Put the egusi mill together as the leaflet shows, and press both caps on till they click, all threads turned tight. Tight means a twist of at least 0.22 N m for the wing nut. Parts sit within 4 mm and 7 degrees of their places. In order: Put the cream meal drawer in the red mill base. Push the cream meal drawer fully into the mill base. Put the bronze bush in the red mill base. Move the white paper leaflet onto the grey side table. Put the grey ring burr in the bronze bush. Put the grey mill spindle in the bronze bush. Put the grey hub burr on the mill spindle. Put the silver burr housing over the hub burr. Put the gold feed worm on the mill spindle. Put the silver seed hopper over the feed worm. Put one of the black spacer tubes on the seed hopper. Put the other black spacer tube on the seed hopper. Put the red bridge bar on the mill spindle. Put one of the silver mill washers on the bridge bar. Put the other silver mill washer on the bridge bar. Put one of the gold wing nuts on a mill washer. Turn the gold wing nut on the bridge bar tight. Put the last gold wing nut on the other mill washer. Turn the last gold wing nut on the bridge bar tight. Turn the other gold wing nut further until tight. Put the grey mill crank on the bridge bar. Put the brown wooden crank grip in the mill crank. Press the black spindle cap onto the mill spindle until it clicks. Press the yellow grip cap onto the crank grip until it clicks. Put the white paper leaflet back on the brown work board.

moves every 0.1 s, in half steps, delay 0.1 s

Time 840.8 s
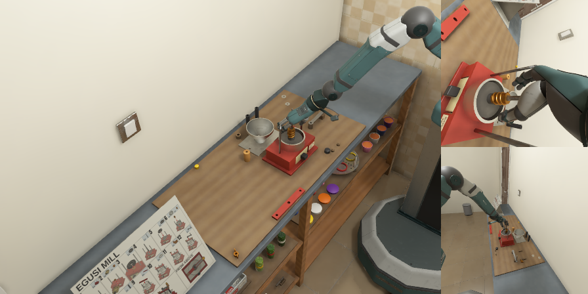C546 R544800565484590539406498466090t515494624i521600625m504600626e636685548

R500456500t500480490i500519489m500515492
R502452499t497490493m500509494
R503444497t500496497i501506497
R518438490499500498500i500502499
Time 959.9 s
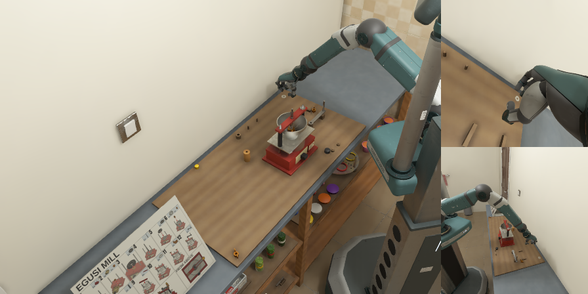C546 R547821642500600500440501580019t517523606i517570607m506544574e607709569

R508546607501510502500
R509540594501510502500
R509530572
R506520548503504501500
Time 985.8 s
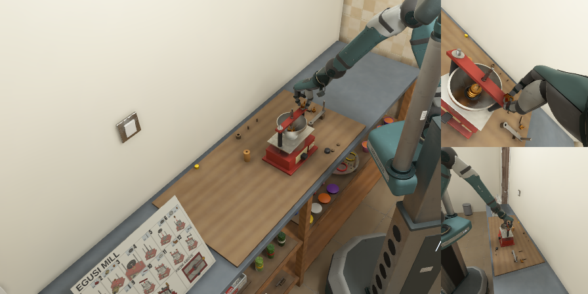C546 R555787580499600501421499562008t515526626i516559625m506540564e624666530

R504496496t500483499i499526499m501501504
R506496495t500483499i499525500m501503506
R506498495t501489499i500516500m500502507
R508498494
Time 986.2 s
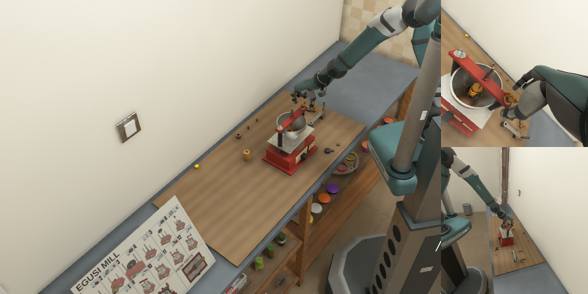C546 R556786579499600501421499562039t515509625i515584625m506543570e625665529

R508498494i500501500m500501504
R508498494
R506498495
R506496495
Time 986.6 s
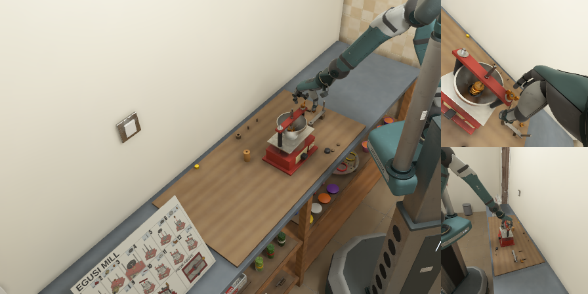C546 R558786578499600501421499562041t516508624i515585625m506543574e626665528

R507496492499500498500
R507498492
R508498494
R506498495
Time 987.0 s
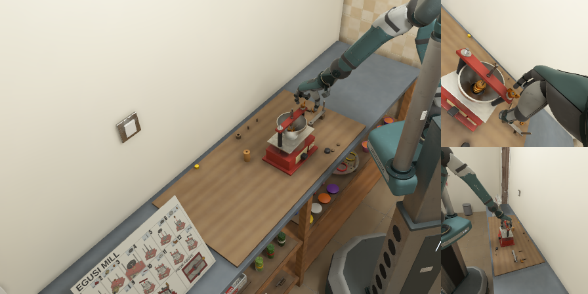C546 R559785576500600500421500562042t516508624i515585625m506544574e627664527

R507498496
R510498502500502500500
R512500507500504500500
R515500508500504500500
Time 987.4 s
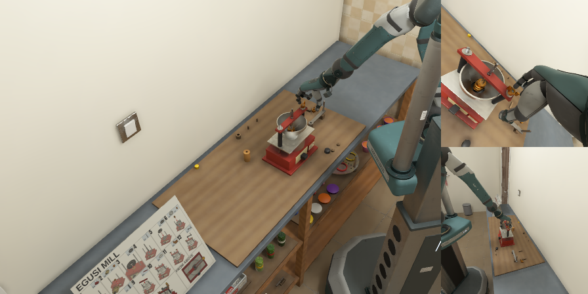C546 R561785576500600500422500563042t516508624i515585625m506544574e629664527

R517500507500504500500
R518500505500504500500
R518500500
R519500493
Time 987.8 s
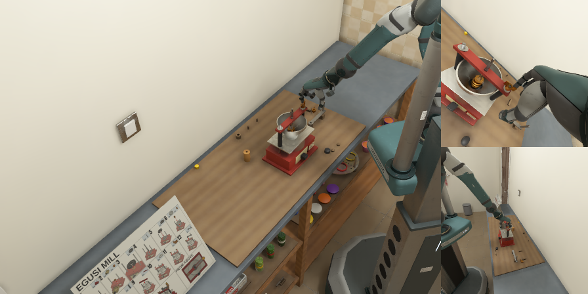C546 R564785577499600500424499565042t516508624i516587625m506544574e630663527

R519500488
R516500488i499496500
R513500485
R506500481499498498500i500494500
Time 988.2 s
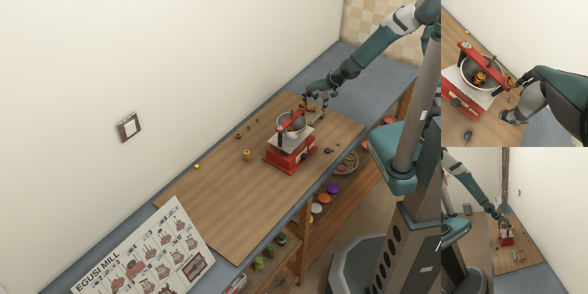C546 R567785575499600500424499565043t516508624i514589625m506544574e632662525

R502500481499496498500i501493501
R496500482500496500500i501493501
R491500482500496500500i501493501
R486500485500494500500
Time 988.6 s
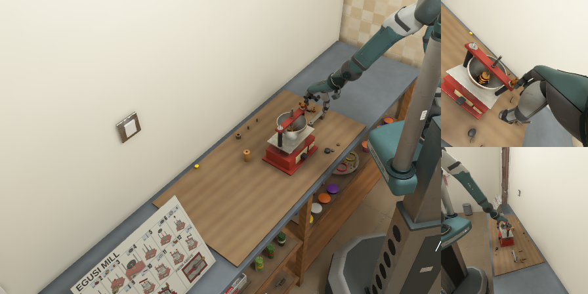C546 R567785572500600500422500563041t516508624i514584626m506544574e632662524

R483500488
R479502493500496500500i502499500
R479502497500496500500i502501500
R479500503i502503500
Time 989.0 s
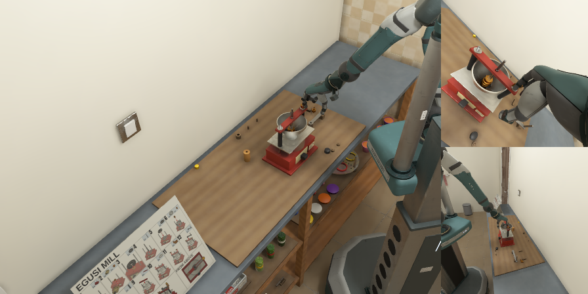C546 R564785570500600500420500561038t515508624i515579626m506544574e631662524

R479500508i501505500
R484500512500500500500i501506500
R487500515i500507500
R492500520500502500500i500509499
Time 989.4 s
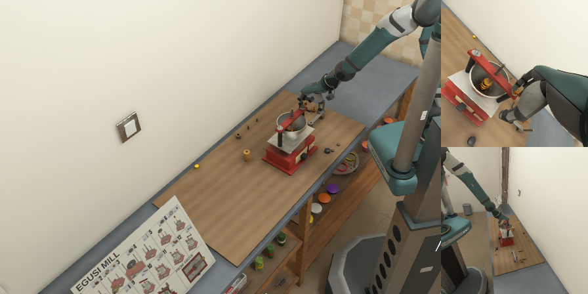C546 R561785572500600500420500560038t515508624i517579626m506544574e629663525

R497502521500504500500i499510499
R504502522500506500500i498510499
R510500520i498508500
R512500516500504500500i497506500
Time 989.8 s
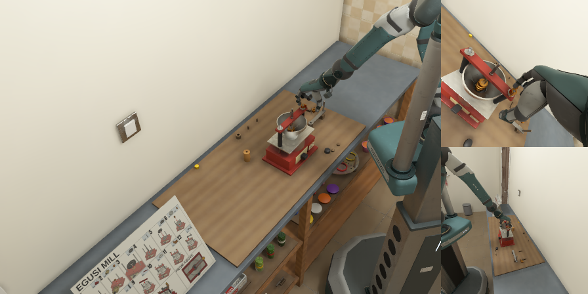C546 R561785576500600500422500562043t516508624i517588625m506544574e628664527

R518500514500506500500i497503500
R520500508i497499500
R521500503500504500500i498497500
R521500497i499495500
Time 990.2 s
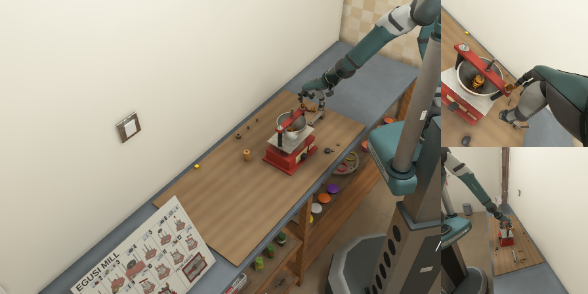C546 R564786577500600500424500565045t516508624i514592625m506544574e630663527

R519500493i499494500
R517500489i500494500
R513500487i500493500
R507500483500498500500i501493500
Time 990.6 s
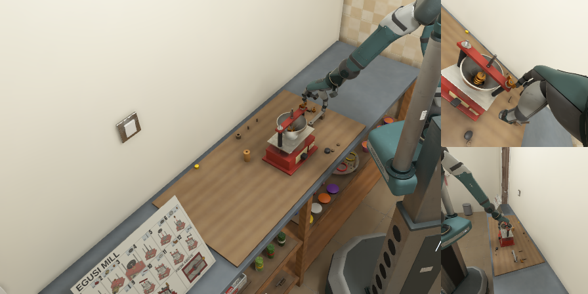C546 R567786575500600500424500565044t516508624i514589625m506544574e632662525

R502500481500496500500i501492500
R497500481500496500500i501493501
R491500482500494500500i501493501
R486500485500494500500
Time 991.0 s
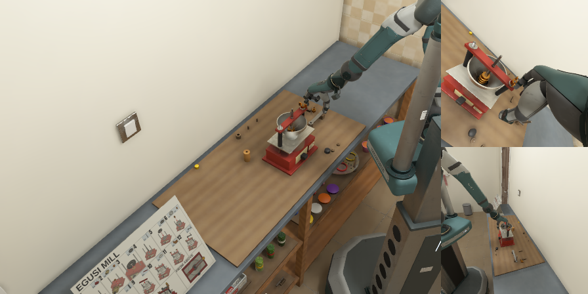C546 R567786572500600500422500563041t516508624i514584625m506544574e632662524

R483500488i502497500
R480500492500496500500i502499500
R480500496500496500500i502501500
R479500502i502503500
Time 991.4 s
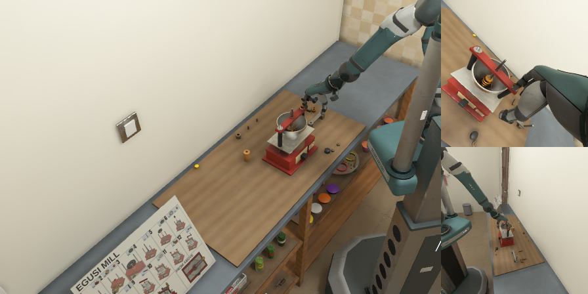C546 R563786570500600500421500561038t515508624i515580625m506544574e631662524

R479500506500498500500i502504500
R481500512i501506500
R486500516500500500500i501507500
R492500520500502500500i500508500
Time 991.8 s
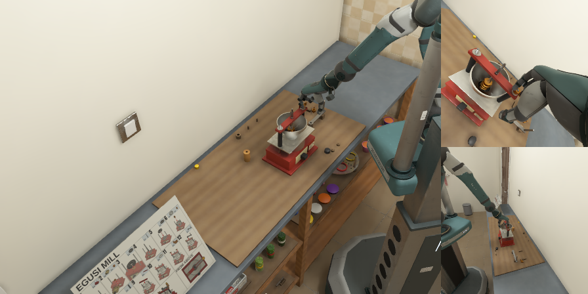C546 R561786572500600500420500560038t515508624i517579625m506544574e629663526

R497500521500504500500i499509500
R502502521500504500500i498510500
R506502521500504500500i498508500
R512500516500506500500i498506500
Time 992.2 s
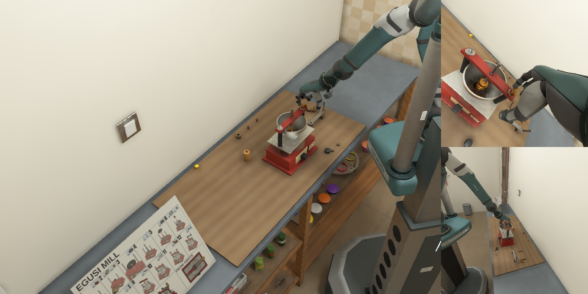C546 R561786576500600500422500562042t516508624i517588626m506544574e628664527

R516500514i497503500
R520500508500504500500
R521500505500504500500i497498499
R520498499i498496499
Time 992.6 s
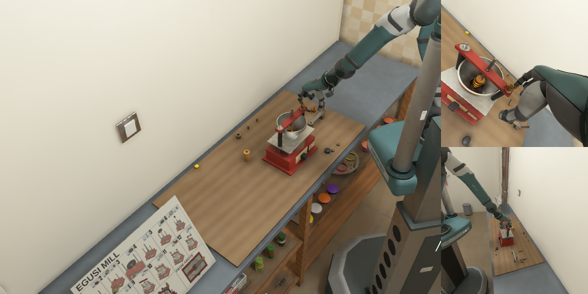C546 R564786577500600500424500564045t516508624i515592625m506544574e629663527

R520500495500502500500i498495500
R517500489i499494500
R513498487i500493500
R510500484500498500500i501492500
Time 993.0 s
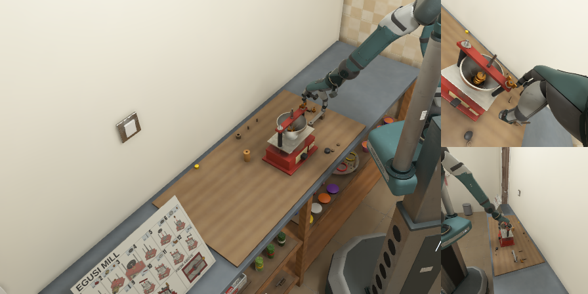C546 R567786575500600500424500565044t516508624i513590625m506544574e631662526

R505500482500496500500i501492501
R497500481500496500500
R494500483500496500500i502493501
R494500487
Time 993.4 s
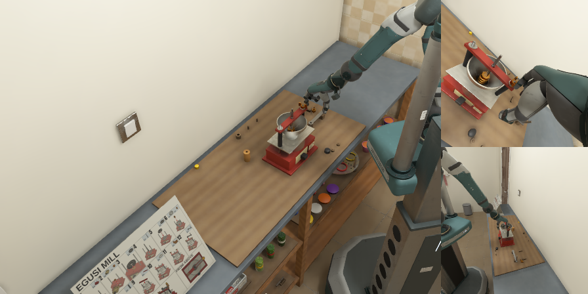C546 R567786572500600500422500563041t516508624i514583626m506544574e632662524

R496500493500498500500
Ri502498500
Ri502500500
hold
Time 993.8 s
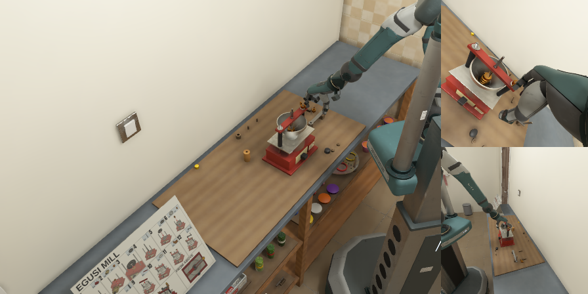C546 R567786571500600500422500563039t515508624i515581626m506544574e632662524

R496500496500498500500i501501500
R490500494500496500500i501502500
R483500493i501502500
R482500495500496500500i501503500
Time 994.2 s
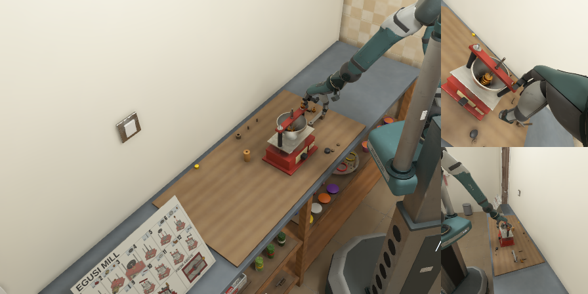C546 R565786571500600500421500562040t515508624i515582626m506544574e631662524

R482500500
R480500505i501504500
R480500510i501505500
R482502513
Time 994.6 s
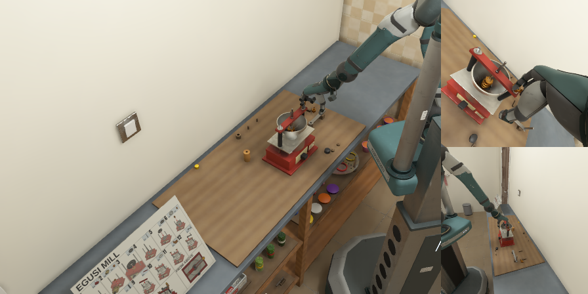C546 R562786571500600500420500561039t515508624i516581626m506544574e629663525

R487502515i500507499
R494500519500502500500i499508499
R499500521500504500500i498508499
R503500521500506500500i498507500
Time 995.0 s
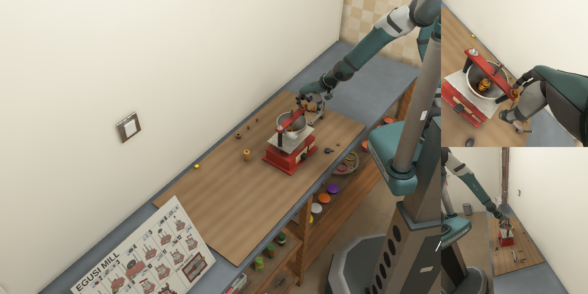C546 R560786574500600500421500561041t515508624i517585625m506544574e628664527

R510500520i498505500
R514500515500504500500i498504500
R517500512500506500500i497501500
R520500508
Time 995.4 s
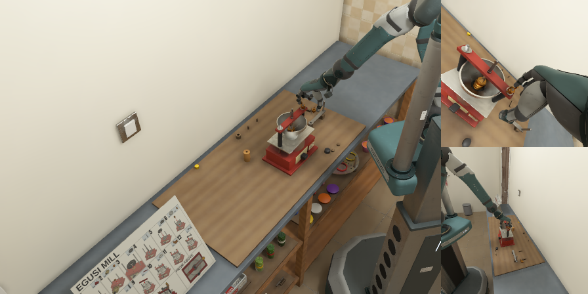C546 R562786577500600500423500564044t516508624i516591625m506544574e628664527

R521500503500504500500i498497500
R521500498i499496500
R519500493i499494500
R517500489i500494500
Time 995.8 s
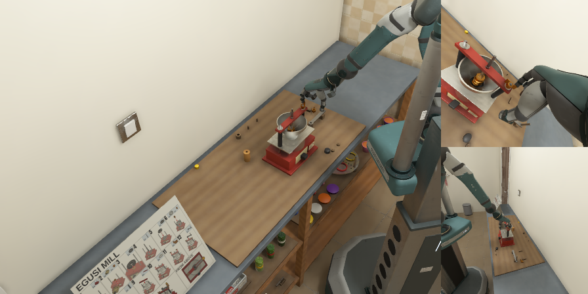C546 R566786576500600500424500565044t516508624i514591625m506544574e630663526

R513500487i500493500
R510500484500498500500i501492500
R502500481500496500500i501492501
R497500479500496500500
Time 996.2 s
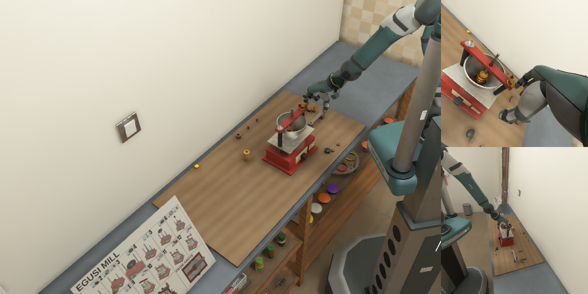C546 R567786573500600500423500564042t516508624i514586625m506544574e632662525

R491500482500494500500i502494501
R488500486
R483500488500496500500
R480500492500496500500i502499500
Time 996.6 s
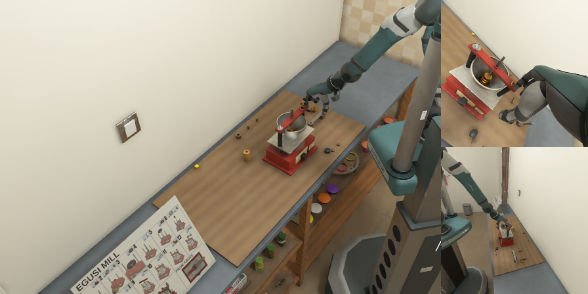C546 R566786571500600500421500562039t516508624i515581626m506544574e631662524

R479500497500496500500i502501500
R479500503i501503500
R484500504500498500500i501505500
R490500503i501506500
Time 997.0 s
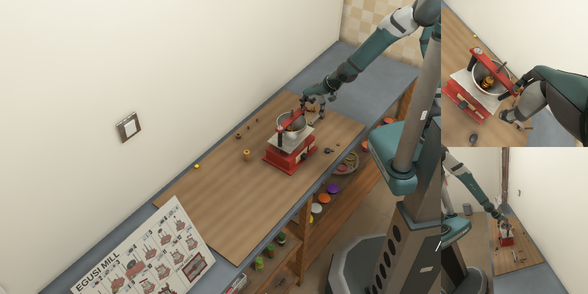C546 R562786571500600500420500560038t515508624i516579626m506544574e629663525

Ri500507499
Ri500507499
Ri500507499
Ri500507500
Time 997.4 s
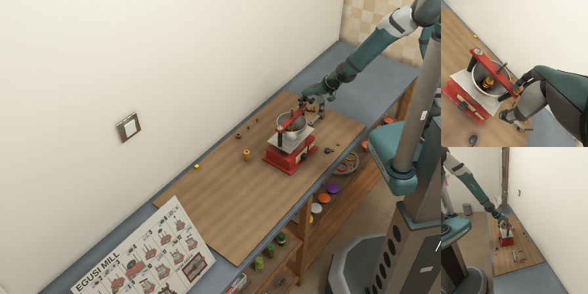C546 R562786571500600500420500560040t515508624i516583625m506544574e629663525

Ri499507500
hold
hold
Ri499505500
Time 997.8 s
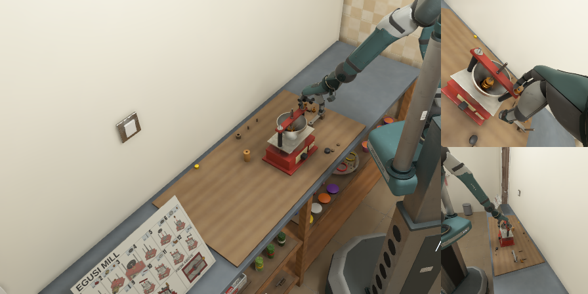C546 R562786571500600500420500560041t516508624i515585625m506544574e629663525

R499496503t499499500i499507500
R500482504
R499468507500502500500
R504470518497506499500
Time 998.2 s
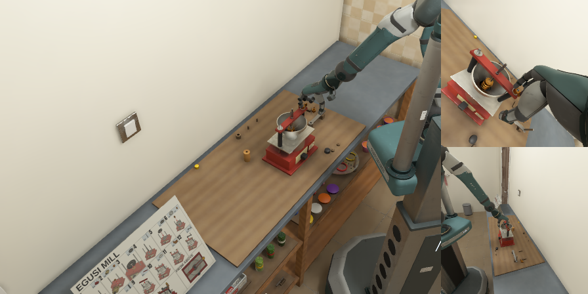C546 R562782571500600500420500561045t515507624i515591625m506544574e631662524

R509484531492514497500
R516502550486524494500i500497500
R521516570479532490500i500495500
R532526591474542488500
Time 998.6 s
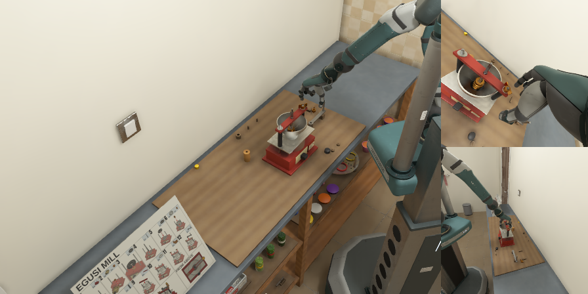C546 R565783582504599487434513574044t515507624i515588625m506544574e630663528

R539532610469550486500
R544536621466556486500
R547538626466558486500
R549546627466556486500
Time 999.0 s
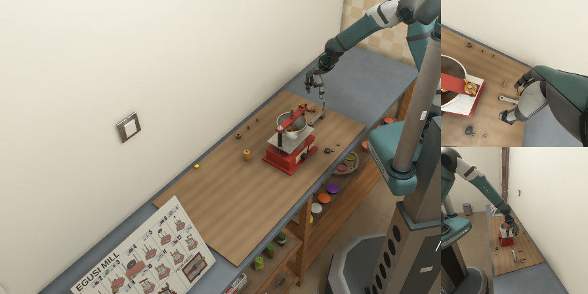C546 R572790603504593464465535587043t515507624i515587625m506544574e624672545

R547560622469552486500
R540586603474544488500
R532608578480534492500
R520618546488520495500
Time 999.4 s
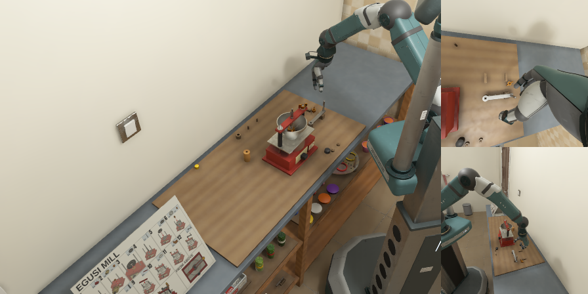C546 R581809625497583444499556583043t515507624i515587625m506544574e620692567

R510614520496510497500
R503590505
R500560500
R500528500
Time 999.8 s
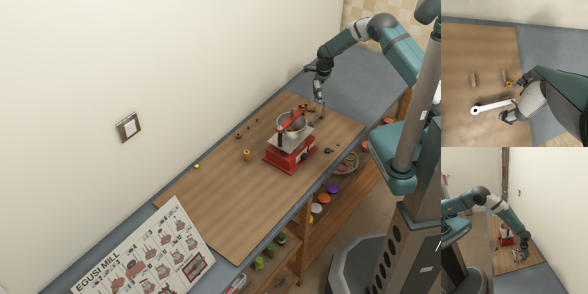C546 R581825626496582443502557582043t515507624i515587625m506544574e617706575

hold
hold
R499500498500500500500
hold
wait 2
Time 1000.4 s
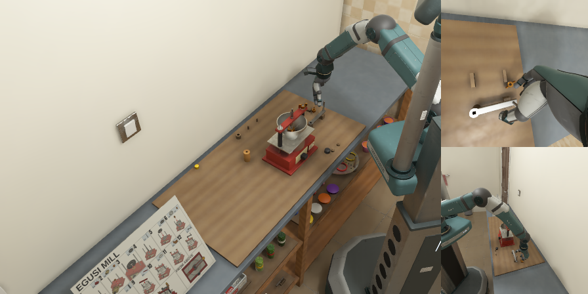C546 R581827626496583444501556583043t515507624i515587625m506544574e617706575

R503510479500498500500
R506522462500496500500
R505530464500496500500
R501534479
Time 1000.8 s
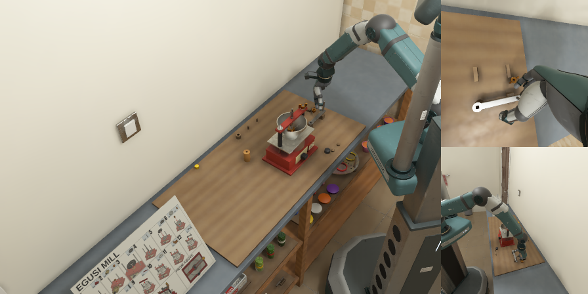C546 R582830620497583444500556583043t515507624i515587625m506544574e616706574

R499532494
R497526504
R495514513
R494504519
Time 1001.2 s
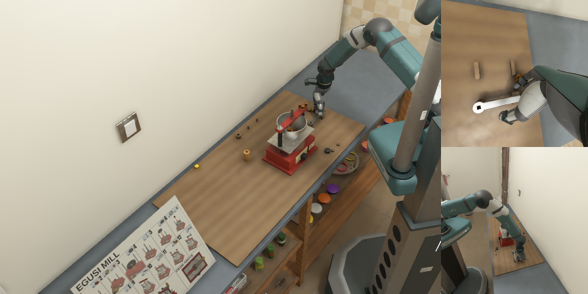C546 R581836621497582443500557582043t515507624i515585625m506544574e615710575

R493500521
R493500521
R493500521i501501500
R492500520
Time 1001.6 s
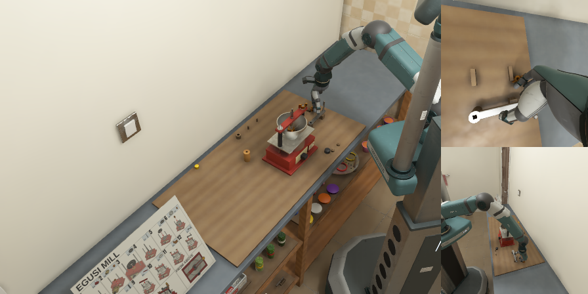C546 R580836625497582443500557582043t515507624i515586625m506544574e615713577

R492500520500502500500
R494500519
R493500521
R492500520
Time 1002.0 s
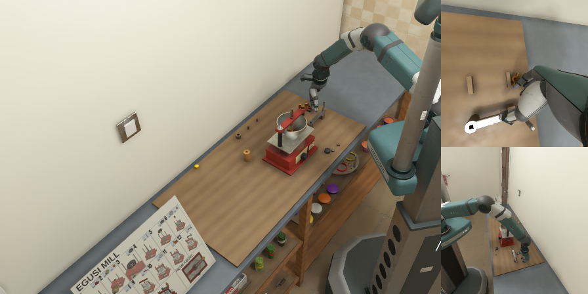C546 R578836629497582443500557582043t515507624i515587625m506544574e615716578

R494500514
R496494511
R500482500i499501500
R505470491
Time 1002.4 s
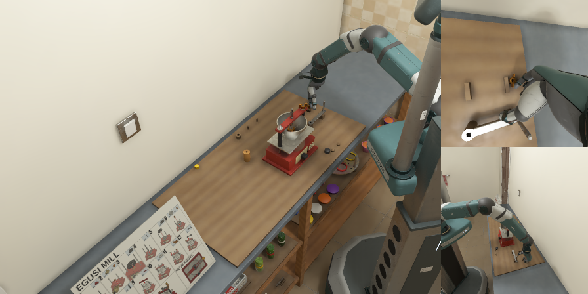C546 R577834631497582443500557582043t515507624i515587625m506544574e615717578

R504460489
R505462491
R502476495
hold
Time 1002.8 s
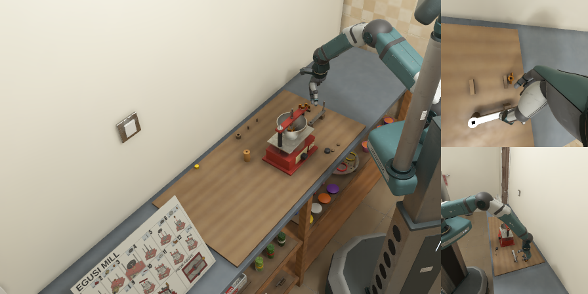C546 R578827629497583444500556583043t515507624i515587625m506544574e616710576

hold
hold
hold
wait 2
R498484501503496501500t500512500i500488500
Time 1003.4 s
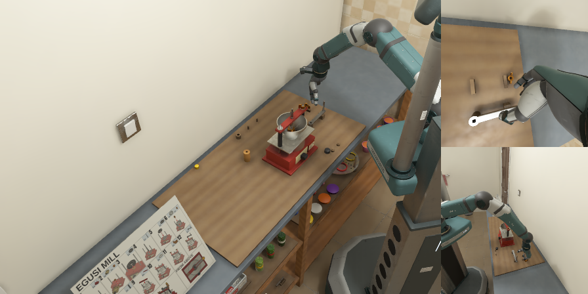C546 R578827629497582443500557582043t515507624i515587625m506544574e616710576

R498470501505492502500
R498474501508488503500t501512500i501488500
R497488504508484503500t501509500i501493500
R494496505513474505500t500507500i500495500
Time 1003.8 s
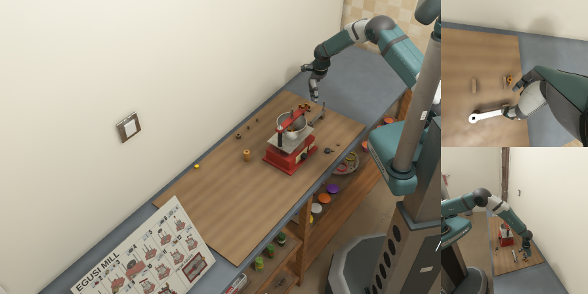C546 R578823630500585447492552585024t515520624i515574625m506544574e616706574

R494498505518466505500t500501500i500495500
R492498506525458505500t500502500
R490498507529452506500t501507498i501491498m500500499
R490498507533450504500t500502500i500499500m500500501
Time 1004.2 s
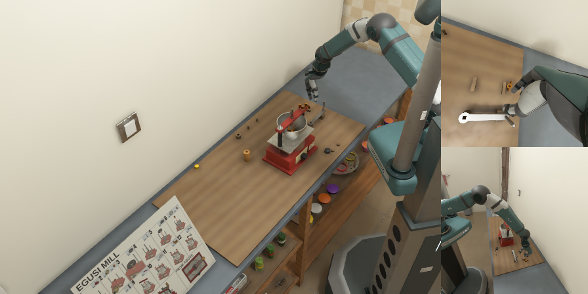C546 R576823632510593464465537586016t515524624i515568625m506543574e616702572

R489498505536450500500t500510498i501489498m500500499
R489498505538450499500t499497501i499503501m500500501
R489500505538452497500t500497501
R489500505538454495500t500495501
